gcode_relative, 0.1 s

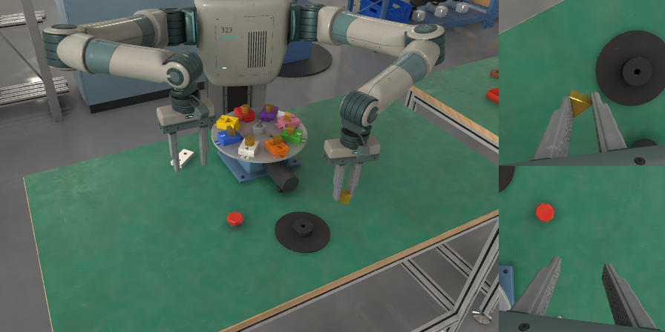R 609 -196 1019, 0 0 -100, 27 -96 0, 59. L 670 199 931, 1 0 -100, 5 -100 0, 26. Base. Camera 1528 -184 1717, -78 12 -61, 13 99 2

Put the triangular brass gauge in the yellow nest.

T2 G91 G1 X-21.0 Y-15.2 Z10.3 A-0.4 B-0.2 C2.1 S16.2
